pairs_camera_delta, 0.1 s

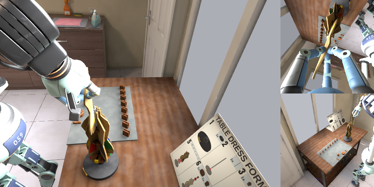R -152 4 465, 4 35 93, -99 -12 9, 0, tips 0 -12 145, 5 4 145, -6 4 144. Base. Camera 717, 7 -79 -61

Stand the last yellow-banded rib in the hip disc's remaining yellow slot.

position x=-1 y=+8 z=+6 grip=+11 thumb thumb_x=+0 thumb_y=+17 thumb_z=-10 index index_x=-21 index_y=-13 index_z=-16 middle middle_x=+20 middle_y=-12 middle_z=-15 | base forward=+0 left=+0 turn_left=+0.0
